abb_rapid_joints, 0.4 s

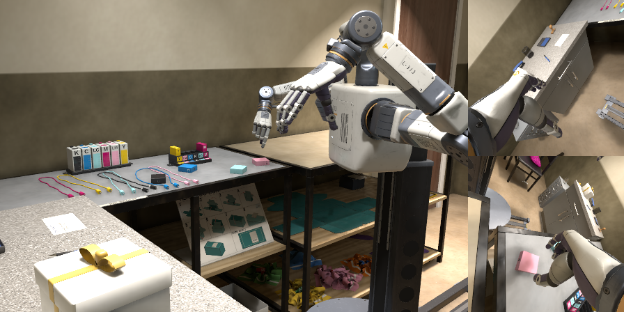R joints 63 123 -75 117 139 -68 -101, 273 -470 93, 19 -3 -98, 18 98 0, 44, tips 15 7 124, 15 87 125, 6 44 74, -10 40 66, -21 39 60. L joints 98 88 -53 108 91 -97 20, 420 461 315, 0 0 -100, -100 0 0, 96, tips 15 12 123, 21 -106 124, 4 -106 125, -13 -107 122, -28 -104 102. Torso joints 577. Base. Camera 753 1340 458, -19 -96 -22, -98 19 0
T_ROB_R: MoveAbsJ [63.4,122.7,-75.1,116.7,138.5,-67.7,-101.1], vmax, fine, tool0;
T_ROB_R: g_MoveTo 43.8;
T_ROB_R: Set_thumb [14.8,6.6,124.3];
T_ROB_R: Set_index [14.8,86.9,124.9];
T_ROB_R: Set_middle [6.5,43.9,74.3];
T_ROB_R: Set_ring [-9.7,40.4,65.9];
T_ROB_R: Set_little [-21.4,39.0,59.7];
T_ROB_L: MoveAbsJ [97.7,87.8,-53.3,107.9,91.3,-97.3,19.9], vmax, fine, tool0;
T_ROB_L: g_MoveTo 96.0;
T_ROB_L: Set_thumb [15.1,12.0,123.1];
T_ROB_L: Set_index [21.1,-105.7,124.2];
T_ROB_L: Set_middle [4.0,-106.2,125.3];
T_ROB_L: Set_ring [-12.5,-106.9,121.6];
T_ROB_L: Set_little [-28.1,-104.4,102.2];
Set_torso [577.0];
Set_base [0.0,0.0,0.0];

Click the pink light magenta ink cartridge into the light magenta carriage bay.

T_ROB_R: MoveAbsJ [64.0,119.0,-78.1,113.9,137.1,-74.7,-113.8], vmax, fine, tool0;
T_ROB_R: g_MoveTo 44.2;
T_ROB_R: Set_thumb [14.7,5.9,124.1];
T_ROB_R: Set_index [14.8,86.7,124.9];
T_ROB_R: Set_middle [6.5,43.9,73.8];
T_ROB_R: Set_ring [-9.7,40.5,66.0];
T_ROB_R: Set_little [-21.0,39.2,58.9];
T_ROB_L: MoveAbsJ [97.7,87.9,-53.3,108.0,91.3,-97.3,19.9], vmax, fine, tool0;
Set_base [-0.2,-0.1,0.0];
